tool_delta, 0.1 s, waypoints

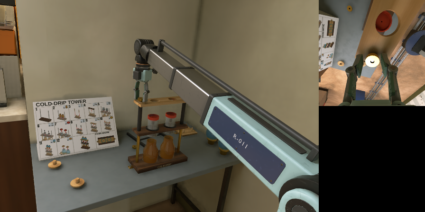R -60 304 1018, 0 100 0, 82 0 -58, 39. Camera 1433, 3 32 95, 100 -9 0

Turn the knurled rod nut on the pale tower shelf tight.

R500500500500500431500
